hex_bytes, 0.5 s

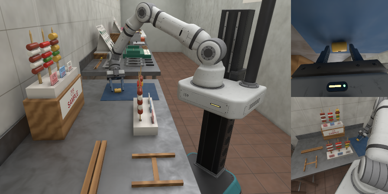R -169 428 1115, 18 77 -62, 96 1 28, 57. Base. Camera 451, 1 39 92, 100 -1 0

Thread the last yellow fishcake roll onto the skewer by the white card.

8177FE823800800800ABE800800800
